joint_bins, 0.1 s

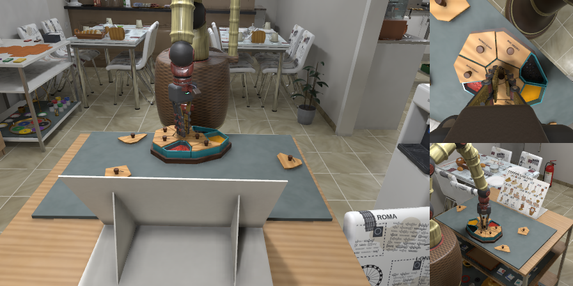R joints -3 14 43 103 1 20 137, 479 28 83, 0 0 -100, -71 70 0, 14. Torso joints 301. Base. Camera 1496 195 599, -87 -4 -48, -7 100 3

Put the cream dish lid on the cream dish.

128 128 128 128 128 128 128 46 128 128 128 128
